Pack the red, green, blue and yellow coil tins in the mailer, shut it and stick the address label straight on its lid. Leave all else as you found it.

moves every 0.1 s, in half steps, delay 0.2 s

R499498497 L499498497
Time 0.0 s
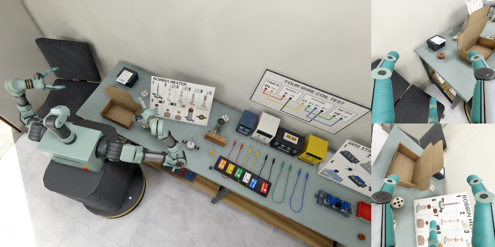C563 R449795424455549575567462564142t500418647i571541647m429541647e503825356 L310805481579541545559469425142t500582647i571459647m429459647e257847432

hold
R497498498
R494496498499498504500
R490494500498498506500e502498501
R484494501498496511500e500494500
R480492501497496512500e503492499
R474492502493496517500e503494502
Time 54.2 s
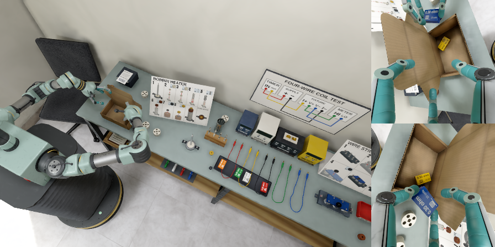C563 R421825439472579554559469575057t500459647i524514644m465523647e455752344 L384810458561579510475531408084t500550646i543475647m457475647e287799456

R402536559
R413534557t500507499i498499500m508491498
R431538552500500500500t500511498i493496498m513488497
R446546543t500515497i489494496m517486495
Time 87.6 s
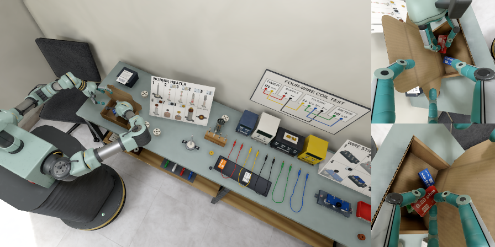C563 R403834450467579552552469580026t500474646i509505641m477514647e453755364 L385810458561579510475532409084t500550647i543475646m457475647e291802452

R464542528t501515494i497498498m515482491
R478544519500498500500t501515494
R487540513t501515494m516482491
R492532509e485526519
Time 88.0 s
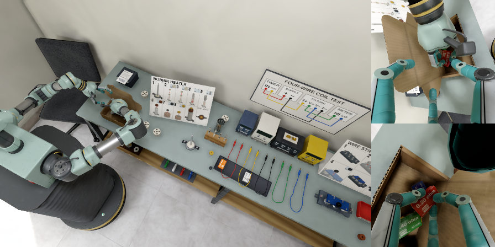C563 R394840457466579551551470581025t500474646i507504639m477514647e447760374 L385810458561579510475532409084t500550647i543475646m457475647e291802452

R492526504t500511496m512487494e487520515
R493514503t500504499m504495498e488508514
Rt500499500i501501500m499500500e494508508
R497500498t500498500i502501501m497500500
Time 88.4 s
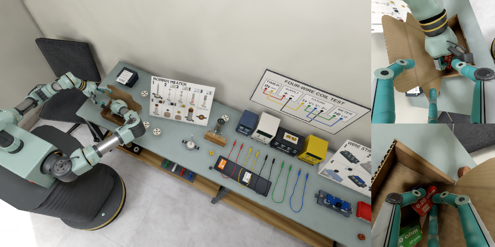C563 R392847460466579551550470581024t500474646i506503639m477514647e445765378 L385810458561579510475532409084t500550647i543475646m457475647e290802452

Rt500497500i504502501m497501500
Rt500496500i504502501m496501500
Rt500490500i517510505m491504500
Rt500493500i519511506m494503500
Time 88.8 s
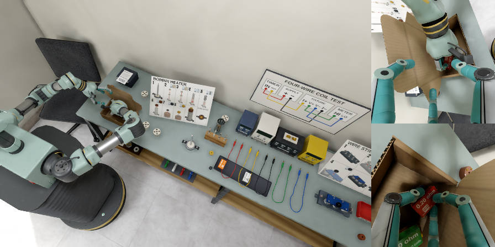C563 R392848460466579551550470581028t500471646i508504639m475516647e445766378 L385810458561579510475532409084t500550647i543475646m457475647e291802452

Rt500496500i518510505
Ri511507503
Ri506504501
hold
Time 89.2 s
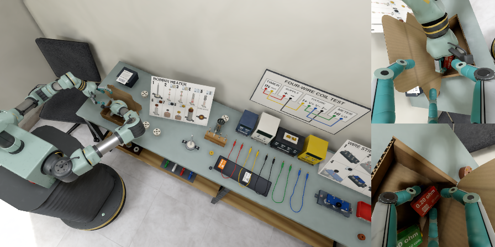C563 R392848460466579551550470581052t500463647i525514645m468519647e445766378 L385810458561579510475532409084t500550647i543475646m457475647e291802452

Ri502501501
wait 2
R500484493
R502468489
R507444486
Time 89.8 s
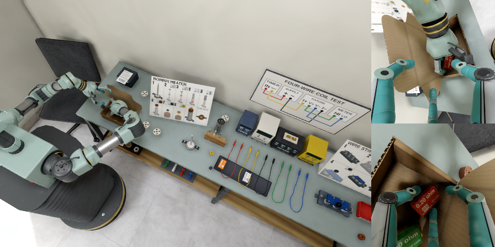C563 R392848460466579551550470581058t500463647i532518647m468519647e445766378 L385810458561579510475532409084t500550647i543475646m457475647e291802452

R511428481
R523416470
R540412459e533440445
R558416447e540448428
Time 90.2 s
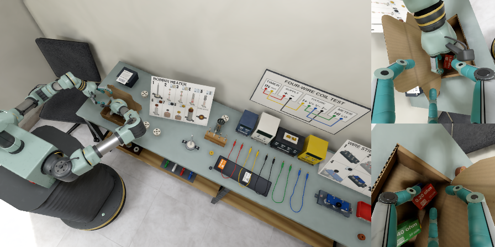C563 R393841458466579551550469581058t500463647i532518647m468519647e447760375 L385810458561579510475531408084t500550647i543475646m457475647e291802452

R568426440e543460416
R569436438500498500500e542474410
R566440443e535484417
R559442456e528490427
